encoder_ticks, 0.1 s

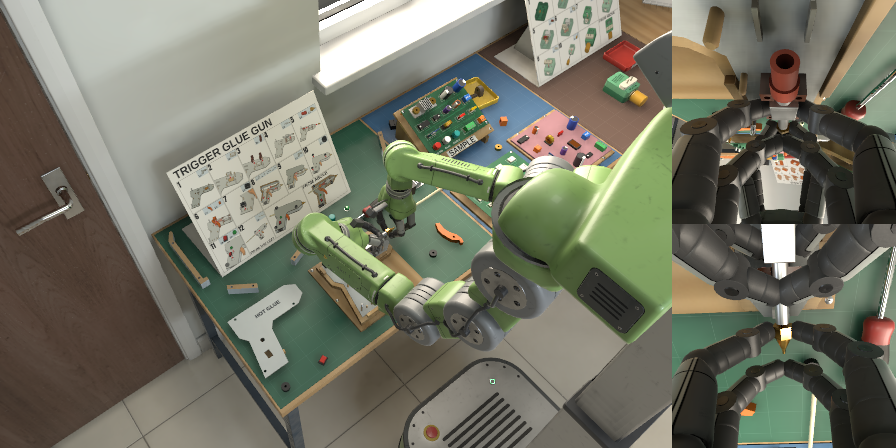R joints -26 5 52 27 31 -101 58, 506 13 786, 0 0 -100, 100 0 0, 10, tips 18 -13 146, 18 12 145, -18 5 144, -18 -6 144. L joints 8 9 13 64 82 -113 -151, 506 82 796, 1 -70 -71, 100 1 1, 13, tips 18 14 145, 18 -15 145, -18 -5 145, -18 4 145. Torso joints 750. Base. Camera -98 654 2009, 47 -35 -81, -61 -79 0
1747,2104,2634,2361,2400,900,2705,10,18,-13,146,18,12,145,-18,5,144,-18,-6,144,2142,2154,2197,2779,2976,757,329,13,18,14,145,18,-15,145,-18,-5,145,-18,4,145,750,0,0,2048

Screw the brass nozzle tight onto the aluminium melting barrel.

1777,2306,2494,2233,2493,822,2705,0,18,1,140,18,-8,136,-18,-10,136,-18,9,137,2142,2149,2205,2764,2974,763,320,0,18,-14,129,17,26,119,-18,33,116,-18,-34,115,749,0,0,2048
